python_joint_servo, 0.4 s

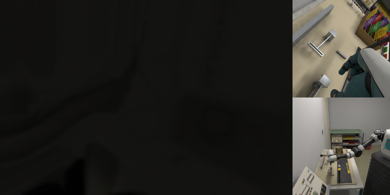R joints 52 6 41 -27 -103 102, 560 -384 979, 0 9 -100, -37 -92 -8, 20, tips 15 22 124, 15 71 125, 6 44 74, -10 40 66, -22 39 60. Torso joints 454. Base. Camera -41 -37 1230, 58 -78 -24, -78 -61 14
arm.servo_j([0.900, 0.108, 0.723, -0.477, -1.805, 1.778])
arm.gripper.move(0.020)
arm.move_thumb(0.015, 0.022, 0.124)
arm.move_index(0.015, 0.071, 0.125)
arm.move_middle(0.006, 0.044, 0.074)
arm.move_ring(-0.010, 0.040, 0.066)
arm.move_little(-0.022, 0.039, 0.060)
torso.move(0.454)
base.move(0.000, 0.000, 0.000)

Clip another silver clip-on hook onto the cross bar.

arm.servo_j([0.868, 0.107, 0.655, -0.442, -1.749, 1.962])
arm.gripper.move(0.021)
arm.move_ring(-0.010, 0.041, 0.066)
arm.move_little(-0.021, 0.039, 0.060)
